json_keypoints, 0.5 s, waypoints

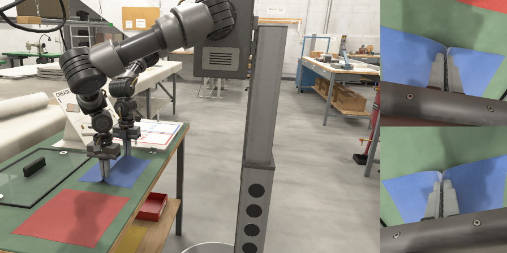R 441 7 35, 0 0 -100, -100 1 0, 3. L 445 213 34, 0 0 -100, 100 0 0, 3. Base. Camera -24 1123 553, 16 -94 -31, -98 -18 3
{"right": {"points": [440.3, 7.5, 155.3, 451.9, 7.1, 35.3, 429.3, 7.2, 35.2]}, "left": {"points": [444.9, 213.5, 154.1, 456.4, 213.3, 34.1, 433.6, 213.4, 34.1]}, "base": [0.0, 0.0, 0.000]}

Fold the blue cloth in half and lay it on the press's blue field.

{"right": {"points": [429.6, 8.5, 268.3, 441.9, 7.8, 148.2, 416.6, 9.5, 148.3]}, "left": {"points": [446.1, 214.5, 268.3, 458.4, 213.4, 148.2, 432.8, 215.2, 148.3]}}
